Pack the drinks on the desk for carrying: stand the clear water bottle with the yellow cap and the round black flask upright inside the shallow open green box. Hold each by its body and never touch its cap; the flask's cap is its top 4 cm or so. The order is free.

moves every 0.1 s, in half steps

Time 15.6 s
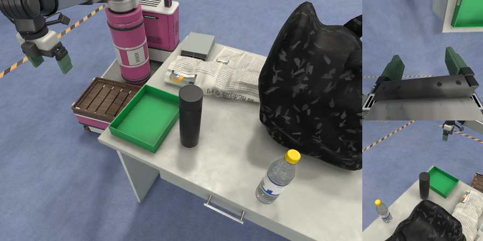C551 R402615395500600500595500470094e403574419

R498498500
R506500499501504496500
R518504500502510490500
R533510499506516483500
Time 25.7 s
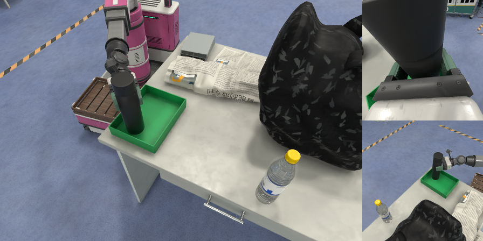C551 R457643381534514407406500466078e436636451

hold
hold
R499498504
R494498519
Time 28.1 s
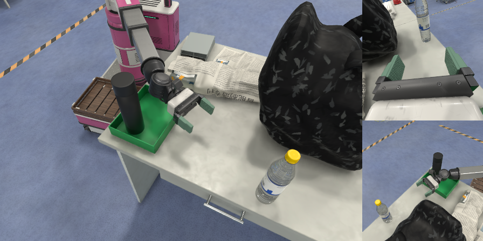C551 R517646367572514432431500427093e475638421

R567504418500482500500
R567506420500484500500
R567506420500486498500
R567504420500488500500
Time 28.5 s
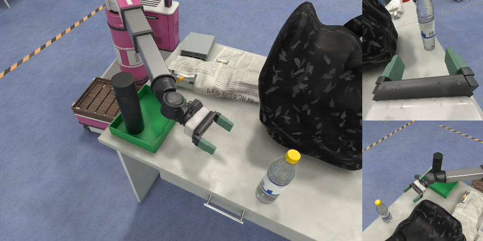C551 R534648348580514442442500419093e486640399

R566504422500490500500
R558502431500494500500
R547502445
R531500462498498500500
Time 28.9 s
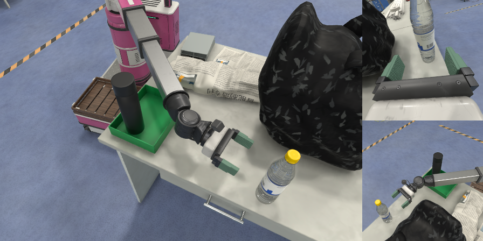C551 R547649333583515446446500416093e497641382

R520500476
R509498488
hold
hold
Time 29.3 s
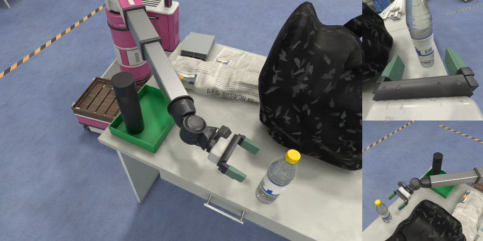C551 R550650330584514447446499416093e499642379

hold
R515496487500500500482
R535494473
R556494461
R565494457
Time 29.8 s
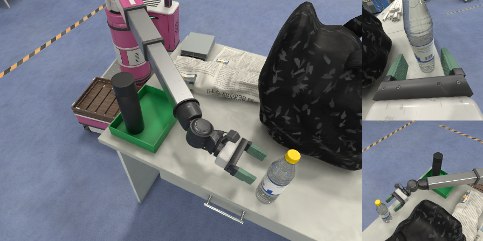C551 R557649325584514447446499416075e506641374

R560496460
R546496467
R531496480
R521496488
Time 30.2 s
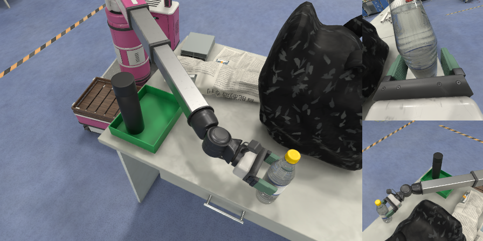C551 R567649318584514447446499416075e516641367

hold
hold
R498496500
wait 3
R498496502500500498497
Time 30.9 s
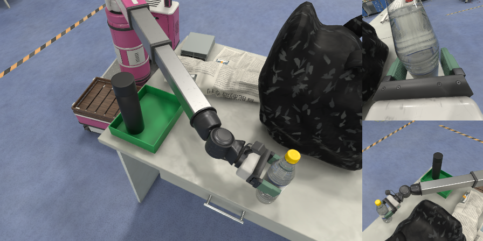C551 R569649317584514447446499416075e517641366

R498496502500500498496
R498498500500500500500
R498498500500500500497
hold
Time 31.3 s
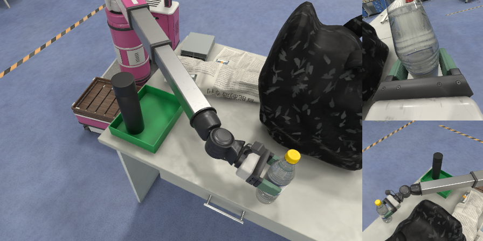C551 R569649317584514447446500416069e517641366

R498496502500500500497
hold
R500496500500500500497
hold
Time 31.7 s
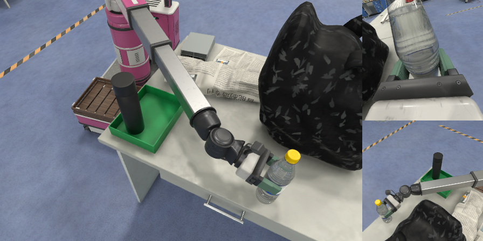C551 R569649317584514447446500416063e517641366

R498496500500500500497
hold
R498496500500500500497
hold
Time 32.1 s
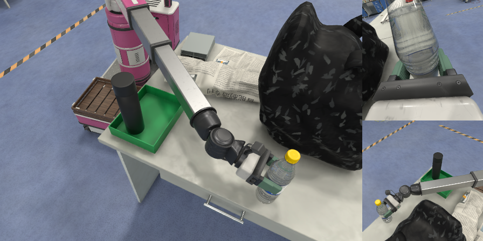C551 R569649317584514447446500416059e517641366

hold
R498490502
R498480502
R495458503
R493436505
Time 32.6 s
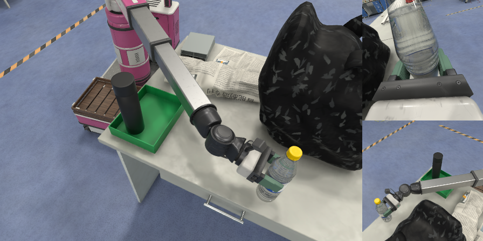C551 R568644317584514447446500416059e517638366

R488430508
R487444512500502500500
R490466510
hold
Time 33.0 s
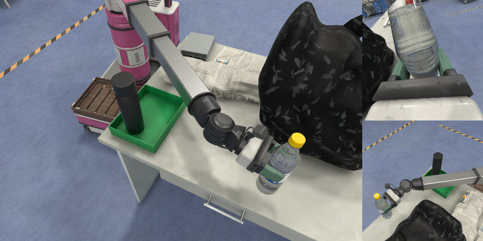C551 R567635319583514446446500416059e515628368

hold
hold
R483480513
R463464527500504498500
R439460546500508498500
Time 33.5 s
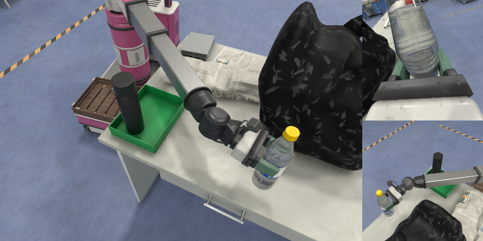C551 R562631323582514445444500417059e512626371

R424468559500510500500
R412478567500512500500
R411488571498512500500
R415494571498514500500
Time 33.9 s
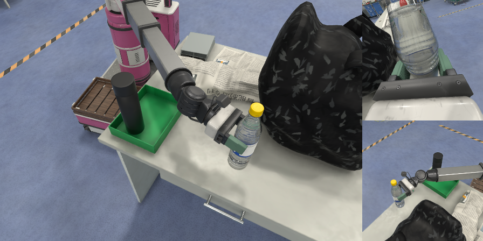C551 R544628337577514438437500422059e498622388

R417494572500516500500
R416494574500516500500
R416496574500516500500
R418496576500516500500
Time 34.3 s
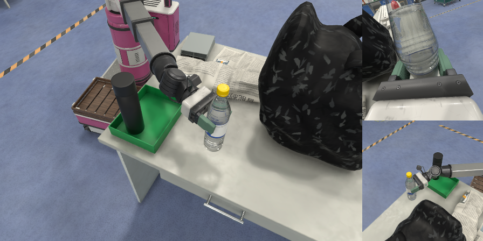C551 R527628352569514429429500430059e485622408

R420496577500518498500
R421496579500518498500
R423496579500516500500
R425494582500516500500
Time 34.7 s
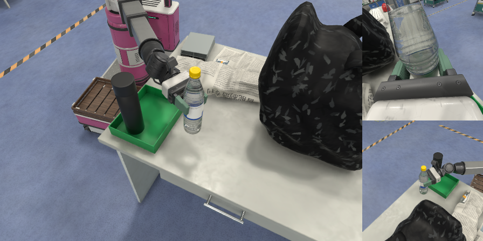C551 R510628369560514421421500439059e473623428

R425496582500516500500
R426498584500514500500
R430500587500514500500
R432504587498512500500
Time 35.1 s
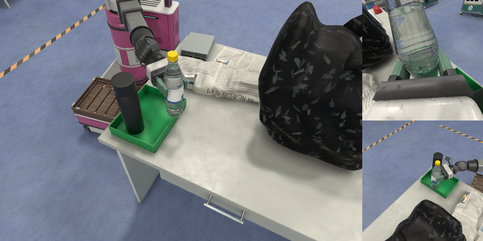C551 R495629387551514415415500448059e463623449

R436514584498510500500
R448534570500508500500
R462550551500506498500
R478558528
